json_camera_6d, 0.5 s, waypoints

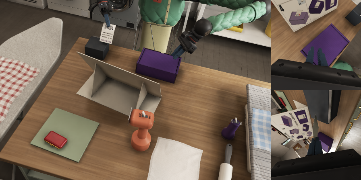R -160 -388 1501, 26 96 -6, 9 4 99, 0. L 216 -189 1387, -62 63 46, -31 -74 60, 14. Base. Camera 1060, 9 -65 -75
{"right": {"position": [-0.160, -0.388, 1.501], "rotation": [-0.962, 0.260, 0.080, 0.093, 0.038, 0.995], "gripper": 0.000}, "left": {"position": [0.216, -0.189, 1.387], "rotation": [-0.721, -0.230, -0.653, -0.307, -0.740, 0.599], "gripper": 0.014}, "base": [0.000, 0.000, 0.000]}

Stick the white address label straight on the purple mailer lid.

{"right": {"position": [0.016, -0.311, 1.464], "rotation": [-0.970, 0.243, 0.027, 0.067, 0.158, 0.985], "gripper": 0.000}, "left": {"position": [0.216, -0.188, 1.387], "rotation": [-0.721, -0.231, -0.654, -0.307, -0.740, 0.599], "gripper": 0.014}, "base": [0.000, 0.000, 0.000]}
